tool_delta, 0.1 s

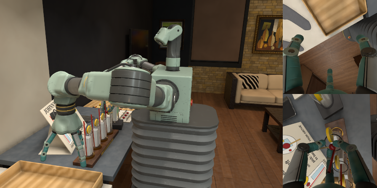R -221 483 1375, -12 97 22, 48 25 -84, 22, tips 0 -22 146, 14 9 149, -17 9 148. L -238 398 679, 0 100 0, 22 0 97, 142, tips 0 82 147, 71 -41 147, -71 -41 147. Base. Camera 670, 0 26 97, 100 -1 0

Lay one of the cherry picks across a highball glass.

R500502507500500500497t500500499i497500499m503499499 L500500500 B500500500
